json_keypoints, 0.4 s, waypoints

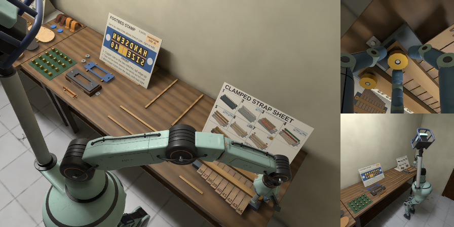R 378 -560 886, 1 -1 -100, -32 95 -1, 36, tips 0 -26 147, 23 13 146, -23 13 147. Base. Camera -167 -527 1954, 47 39 -79, 64 -77 0
{"arm": {"points": [376.9, -558.6, 1005.6, 386.7, -586.4, 885.9, 368.5, -533.1, 885.3], "thumb": [0.0, -26.1, 146.6], "index": [23.0, 12.6, 146.3], "middle": [-22.6, 13.2, 146.9]}, "base": [0.0, 0.0, 0.000]}

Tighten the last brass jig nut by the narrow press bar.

{"arm": {"points": [376.7, -558.5, 1006.0, 384.7, -581.5, 886.2, 370.1, -537.9, 885.7], "thumb": [0.0, -21.1, 146.6], "index": [18.9, 10.6, 146.3], "middle": [-17.6, 10.2, 146.9]}, "base": [0.0, -0.1, 0.000]}
